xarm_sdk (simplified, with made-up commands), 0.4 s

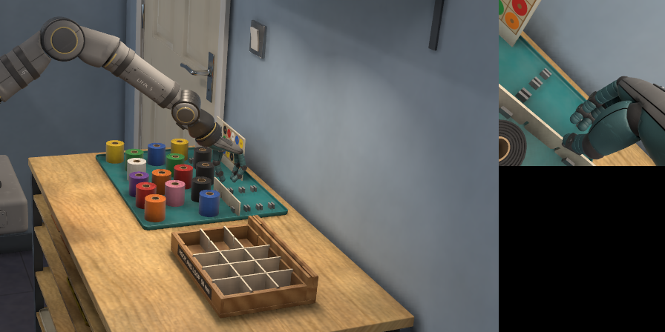R 655 -33 77, 5 0 -100, 100 -5 5, 13, tips 12 26 104, 17 52 106, 4 52 105. Base. Camera -74 -1741 803, 39 85 -35, 92 -39 7
arm.set_servo_cartesian([655.4, -33.3, 76.9, 177.1, 0.0, 87.0])
arm.set_gripper_position(142)
arm.move_thumb(12.3, 26.2, 104.4)
arm.move_index(17.3, 52.2, 105.6)
arm.move_middle(3.8, 52.3, 105.2)
base.move(0.0, 0.0, 0.0)

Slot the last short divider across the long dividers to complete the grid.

arm.set_servo_cartesian([658.6, -23.8, 66.4, 177.1, -0.1, 89.7])
arm.set_gripper_position(144)
arm.move_thumb(12.2, 26.3, 104.5)
arm.move_index(17.3, 52.1, 105.6)
